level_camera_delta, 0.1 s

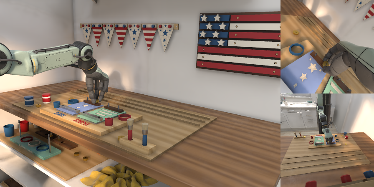R -200 313 1132, 0 100 3, 39 -2 92, 16, tips 18 37 149, 31 73 151, 8 73 150, -13 52 67. Base. Camera 380, 0 24 97, 100 -2 0

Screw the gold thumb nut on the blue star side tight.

R499500500500525499486t504516495i498490497m500494497r500500500 B500500500
